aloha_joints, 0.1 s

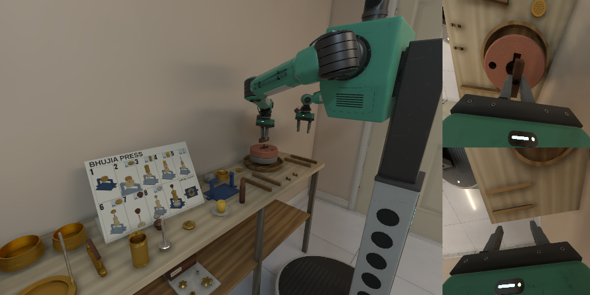R joints 20 70 -37 111 67 -82 -57, 459 -445 214, 0 0 -100, 100 -1 0, 60. L joints 74 -14 -102 52 83 -74 -23, 594 -185 190, 0 1 -100, 100 -1 0, 17. Torso joints 812. Base. Camera -178 966 550, 68 -67 -30, -70 -71 0
[1.299, -0.236, -1.788, 0.903, 1.449, -1.296, -0.393, 0.16, 0.351, 1.227, -0.649, 1.938, 1.169, -1.438, -1.001, 0.55, 0.812, 0.000, 0.000, 0.000]

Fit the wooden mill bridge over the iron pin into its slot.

[1.299, -0.228, -1.787, 0.914, 1.447, -1.296, -0.391, 0.00, 0.354, 1.224, -0.650, 1.941, 1.167, -1.443, -0.997, 0.55, 0.812, 0.000, 0.000, 0.000]
